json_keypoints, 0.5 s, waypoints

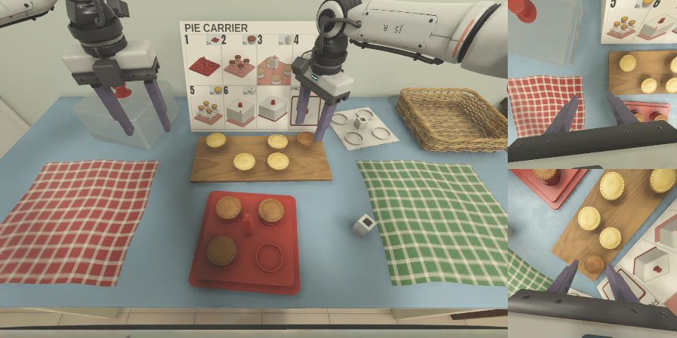R 593 -150 903, -1 1 -100, 87 50 -1, 68. L 512 234 979, 1 0 -100, 14 -99 0, 70. Base. Head 0 52. Camera 145 0 1296, 62 0 -79, 0 -100 0
{"right": {"points": [593.8, -151.3, 1022.8, 554.3, -172.4, 903.0, 630.9, -128.4, 902.6]}, "left": {"points": [511.3, 234.8, 1099.3, 518.1, 189.9, 979.5, 505.8, 278.7, 979.0]}, "base": [0.0, 0.0, 0.000], "head": [-0.001, 0.908]}

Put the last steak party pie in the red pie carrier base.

{"right": {"points": [601.3, -154.2, 973.8, 562.8, -176.4, 853.9, 639.4, -132.4, 853.8]}, "left": {"points": [511.6, 234.7, 1099.1, 518.4, 189.7, 979.3, 506.1, 278.6, 978.8]}, "head": [-0.003, 0.908]}
